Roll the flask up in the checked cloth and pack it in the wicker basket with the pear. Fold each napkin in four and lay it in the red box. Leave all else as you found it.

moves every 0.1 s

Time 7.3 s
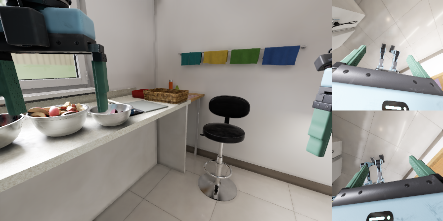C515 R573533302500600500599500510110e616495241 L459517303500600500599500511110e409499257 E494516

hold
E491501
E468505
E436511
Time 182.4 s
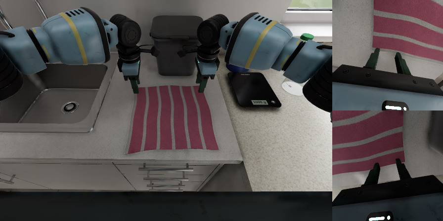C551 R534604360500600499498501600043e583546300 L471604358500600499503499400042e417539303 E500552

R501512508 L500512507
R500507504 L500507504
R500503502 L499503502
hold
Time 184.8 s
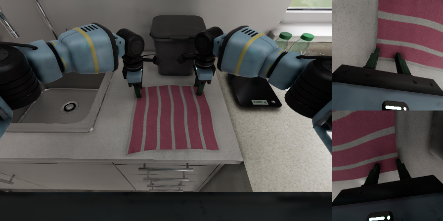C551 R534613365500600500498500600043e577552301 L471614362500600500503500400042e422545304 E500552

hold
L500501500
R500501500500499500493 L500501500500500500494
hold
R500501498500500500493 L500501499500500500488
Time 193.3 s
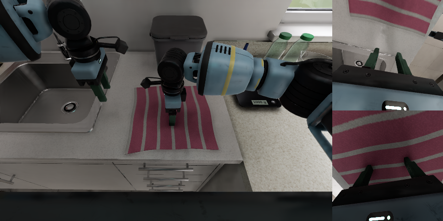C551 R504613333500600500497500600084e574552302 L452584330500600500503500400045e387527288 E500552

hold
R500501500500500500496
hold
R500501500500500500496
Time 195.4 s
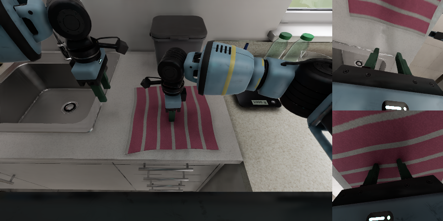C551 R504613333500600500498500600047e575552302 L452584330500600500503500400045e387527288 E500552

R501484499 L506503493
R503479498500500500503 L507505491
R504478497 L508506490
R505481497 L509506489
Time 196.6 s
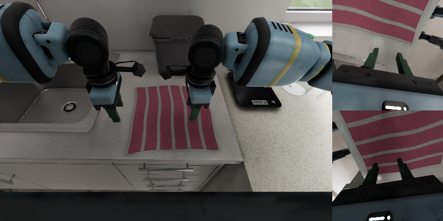C551 R522595321499600501498499600050e593543297 L463591316500600500503500400048e390529291 E500552

R531496479 L509506490e505499503
R530497480 L508506491e503498502
R524498485 L506504493
R515500490 L503503495
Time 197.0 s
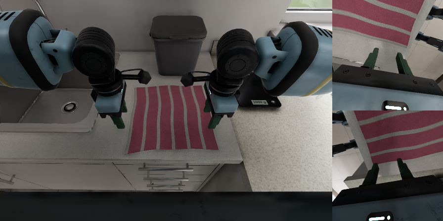C551 R532594314499600501498499600050e606542290 L466594313500600500503500400048e392529292 E500552

R507500495 L501501498
hold
hold
hold
E507497
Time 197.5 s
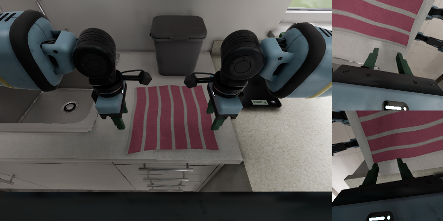C551 R534594312500600500498500600050e608542289 L466594313500600500503500400048e393529292 E500552

E528487
E558472
E591456
E619442
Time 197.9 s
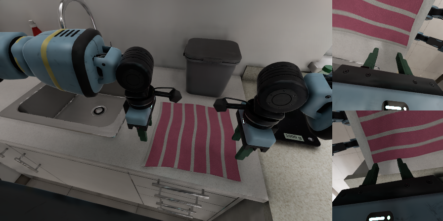C544 R555596298500600500524500597050e620545256 L489597316500600500476500403048e413532316 E515545

E639432
E648428
E645430
E630437
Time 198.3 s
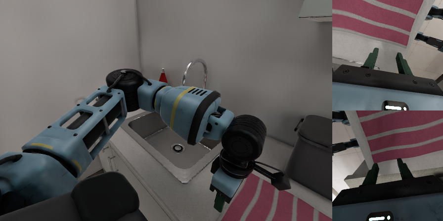C528 R583603256500600500571500570050e616551186 L537603306500600500429500430048e472538346 E547529

E605449
E572465
hold
hold
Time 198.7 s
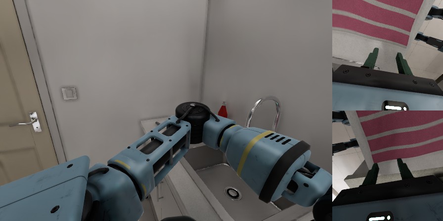C518 R588607222500600500592500539050e594556145 L564607285500600500408500461048e518543347 E569519

hold
hold
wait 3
E497499
E484499
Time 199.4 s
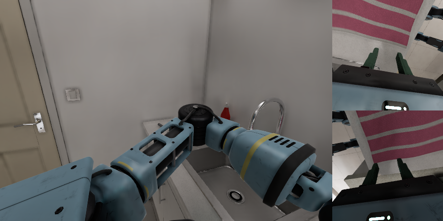C517 R588607221500600500593500538050e593556144 L564607285500600500408500462048e519543346 E569518

E464499
E439499
E414498
E391498
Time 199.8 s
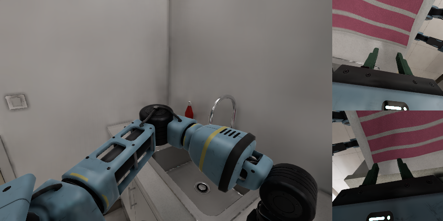C517 R586608246500600500579500562050e611556173 L546608300500600500422500438048e485543347 E554518

E370497
E353497
E339497
E329496
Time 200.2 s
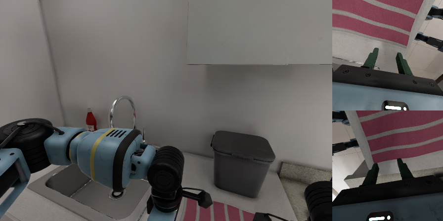C516 R556608295500600500525500597050e620557252 L491608314500600500475500403048e414543315 E517517

E324496
E323496
E326496
E333497
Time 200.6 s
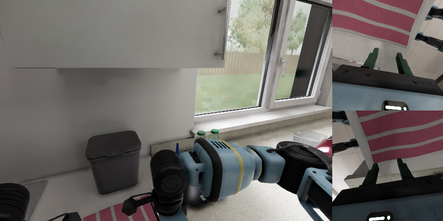C515 R499608315500600500459500591050e576557323 L437608289500600500542500409048e377544242 E477516

E345497
E361497
E380497
E402498
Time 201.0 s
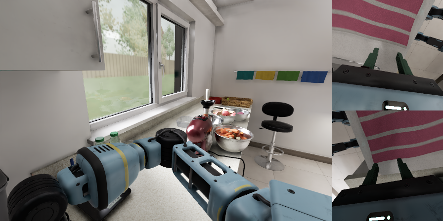C515 R441609295500600500410500543050e495557350 L410609235500600500590500457048e395544160 E437515

E426499
E452499
hold
hold
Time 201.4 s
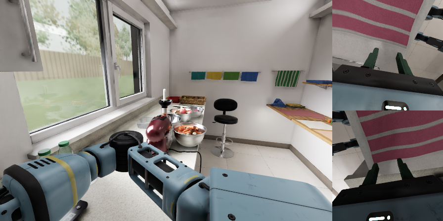C514 R428609282500600500403500523050e469557347 L410609216500600500597500477048e411544140 E425515

hold
hold
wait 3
E508503
E532511
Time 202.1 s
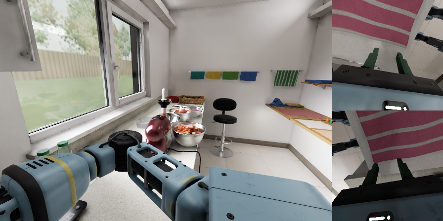C515 R429609282500600500403500525050e471557347 L410609217500600500597500476048e410544141 E426515

E565522
E597532
E618539
E623541
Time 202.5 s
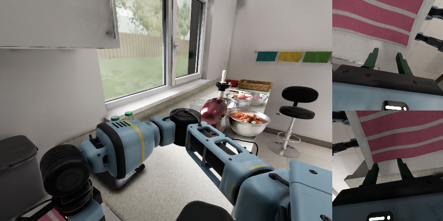C523 R457605306500600500421500562050e522554348 L414605254500600500579500439048e383541184 E450523

E610537
E581527
hold
hold
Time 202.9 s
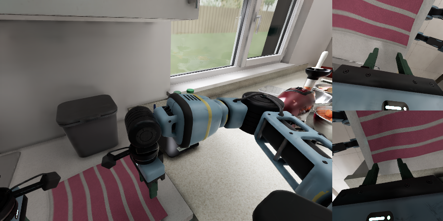C529 R487602315500600500446500584050e562551333 L428602281500600500554500416048e376538225 E469530

hold
hold
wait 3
B498500499
B490498496
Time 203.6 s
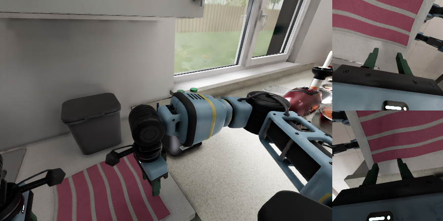C529 R488602315500600500447500585050e563551332 L429602281500600500553500415048e376538226 E470530

B478495490
B465493484
B454491479
B446490476
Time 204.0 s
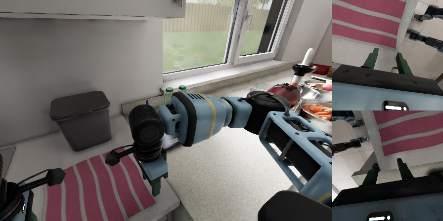C529 R488602315500600500447500585050e563551332 L429602281500600500553500415048e376538226 E470530

B441489474
B439489473
B440489473
B445489474
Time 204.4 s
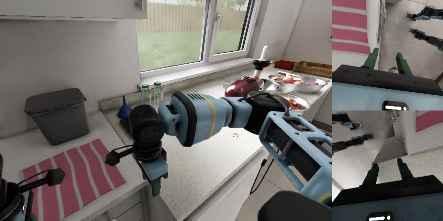C529 R488602315500600500447500585050e563551333 L429602282500600500553500415048e375538227 E470530

B452491477
B461493482
B472495487
B485497493
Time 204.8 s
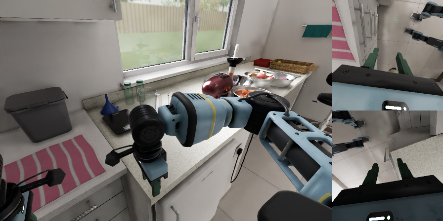C529 R487602316499600500447499585050e562551333 L429602282500600500553500415048e375538227 E470530

B496498497
B502497495
B505494490
B506491483
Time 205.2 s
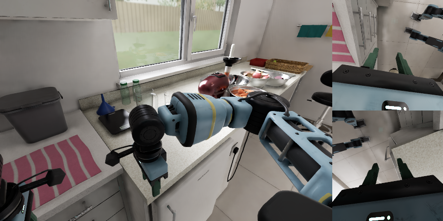C529 R488602315500600500447500585050e563551333 L429603282500600500553500415048e376538227 E470530

B507488477
B508484471
B510481465
B512478460
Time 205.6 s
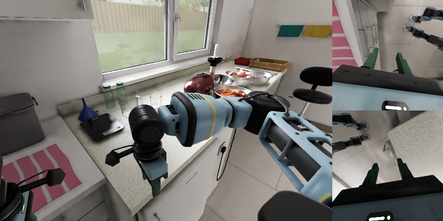C529 R488602316500600500447500585050e566551333 L429602282500600500553500415048e377538230 E470530

B513476455
B515473450
B516471446
B517469443
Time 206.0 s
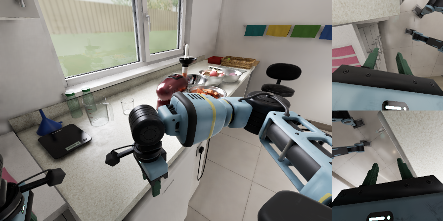C529 R488602315500600500447500585050e563551333 L429602282500600500553500415048e376538227 E470530

B518467439
B519465435
B520463432
B520462431
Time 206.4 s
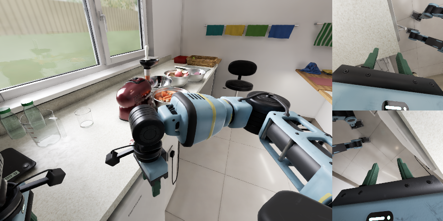C529 R488602315500600500447500585050e563551333 L429602282500600500553500415048e376538227 E470530

B520461429
B521460427
B521460426
B521460426
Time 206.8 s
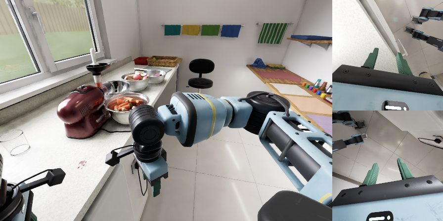C529 R488602315500600500447500585050e563551333 L429602281500600500553500415048e376538227 E470530

B521460427
B521461428
B521461429
B520462430
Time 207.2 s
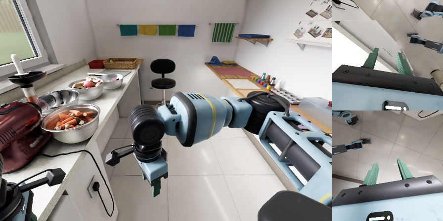C529 R488602315500600500447500585050e563551333 L429602281500600500553500415048e376538227 E470530

B519463432
B519465435
B518467439
B517469443
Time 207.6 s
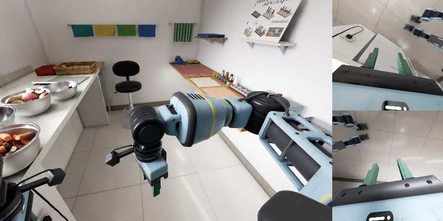C529 R488602315499600500447500585050e567551333 L429602281500600500553500415048e377538231 E470530

B516471447
B515474451
B513476455
B512479460
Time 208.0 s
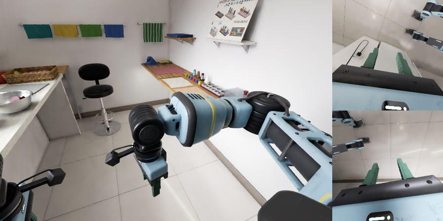C529 R488602315499600500447500585050e566551333 L429602281500600500553500415048e377538230 E470530

B511482466
B509485472
B507488477
B505491483
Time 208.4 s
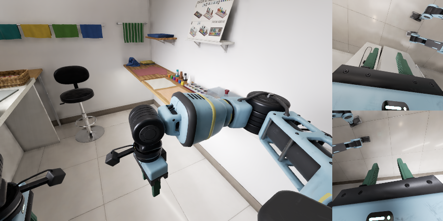C529 R488602315500600500447500585050e564551332 L429602281500600500553500415048e376538228 E470530

B503494489
B502497495
B503500498
B508501498
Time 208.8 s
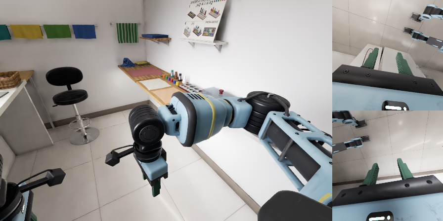C529 R487602315499600500447500585050e563551333 L429602281500600500553500415048e375538227 E470530

B515502495
B522502492
B528503489
B534503487
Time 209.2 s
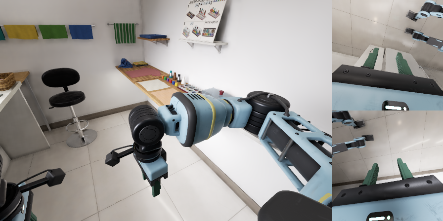C529 R488602315500600500447500585050e563551333 L429602282500600500553500415048e375538227 E470530

B540504485
B545504483
B550505481
B555505480
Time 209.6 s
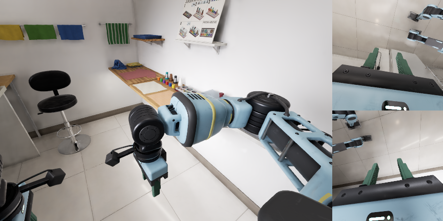C529 R488602315500600500447500585050e563551333 L429602282500600500553500415048e375538227 E470530

B559505478
B562506477
B565506475
B567506474
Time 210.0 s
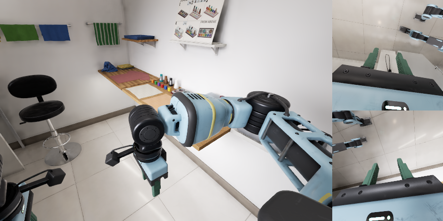C529 R488602315500600500447500585050e563551333 L429602282500600500553500415048e376538227 E470530

B569506474
B571506474
B571506474
B571506473
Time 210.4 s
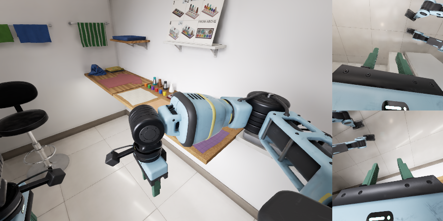C529 R488602315500600500447500585050e563551333 L429602281500600500553500415048e376538227 E470530

B570506473
B569506474
B567506475
B564506476
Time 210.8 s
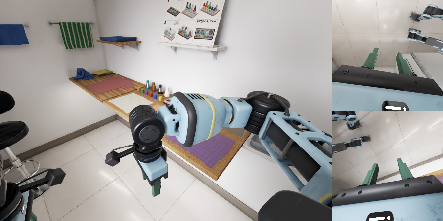C529 R488602315500600500447500585050e563551333 L429602281500600500553500415048e376538227 E470530

B561506477
B558505478
B553505480
B548505482
